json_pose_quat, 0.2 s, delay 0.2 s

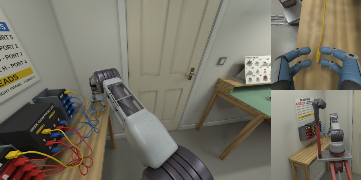R 916 -15 853, -46 24 -86, 46 89 0, 24, tips 18 -20 131, 18 20 131, -18 19 131, -18 -20 130. Base. Camera 277 131 1414, 65 -56 -51, -65 -76 0
{"arm": {"position": [0.916, -0.015, 0.853], "rotation": [0.262, -0.229, -0.935, -0.063], "gripper": 0.024, "thumb": [0.018, -0.020, 0.131], "index": [0.018, 0.020, 0.131], "middle": [-0.018, 0.019, 0.131], "ring": [-0.018, -0.020, 0.130]}, "base": [0.000, 0.000, 0.000]}

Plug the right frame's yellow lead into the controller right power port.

{"arm": {"position": [0.911, -0.006, 0.842], "rotation": [0.273, -0.276, -0.918, -0.082], "index": [0.018, 0.020, 0.130], "ring": [-0.018, -0.020, 0.131]}}
